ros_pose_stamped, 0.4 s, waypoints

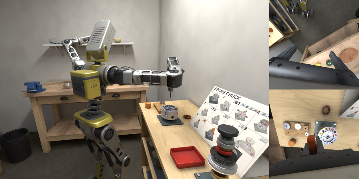R 391 -381 208, 0 0 -100, -45 -89 0, 15. L 331 316 410, 0 0 -100, 0 100 0, 110. Base. Camera -552 -799 509, 74 60 -28, 62 -78 -3
right_pose: {position: {x: 0.3906, y: -0.3809, z: 0.2078}, orientation: {x: 0.972, y: -0.234, z: 0.000, w: 0.002}}
right_gripper: {position: 0.0150}
left_pose: {position: {x: 0.3313, y: 0.3158, z: 0.4104}, orientation: {x: 0.001, y: -1.000, z: 0.000, w: 0.000}}
left_gripper: {position: 0.1100}
base: {forward: 0.0000, left: 0.0000, turn_left: 0.000}

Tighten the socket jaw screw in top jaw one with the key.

right_pose: {position: {x: 0.3255, y: -0.4475, z: 0.2091}, orientation: {x: 0.999, y: -0.047, z: 0.002, w: 0.005}}
right_gripper: {position: 0.0000}
left_pose: {position: {x: 0.3313, y: 0.3157, z: 0.4104}, orientation: {x: 0.001, y: -1.000, z: 0.000, w: 0.000}}
